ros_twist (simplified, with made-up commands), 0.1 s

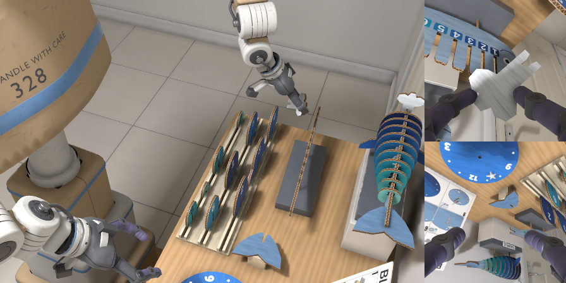R 401 -193 272, 46 49 -75, -73 68 0, 59, tips 0 -38 146, 0 37 147. L 517 370 218, 44 37 -82, -63 77 1, 35, tips 0 26 146, 0 -26 147. Base. Camera 678 -532 1007, -28 63 -73, 91 41 0

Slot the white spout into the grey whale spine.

right_twist: {linear: {x: 0.000, y: 0.000, z: 0.000}, angular: {x: 0.00, y: 0.00, z: 0.00}}
right_gripper: {position: 0.059}
right_thumb: {thumb_x: 0.000, thumb_y: 0.000, thumb_z: 0.000}
right_index: {index_x: 0.000, index_y: 0.000, index_z: 0.000}
left_twist: {linear: {x: 0.026, y: 0.025, z: 0.025}, angular: {x: 0.03, y: -0.46, z: 0.48}}
left_gripper: {position: 0.020}
left_thumb: {thumb_x: 0.000, thumb_y: 0.000, thumb_z: 0.000}
left_index: {index_x: 0.000, index_y: 0.000, index_z: 0.000}
cmd_vel: {linear: {x: 0.000, y: 0.000}, angular: {z: 0.00}}
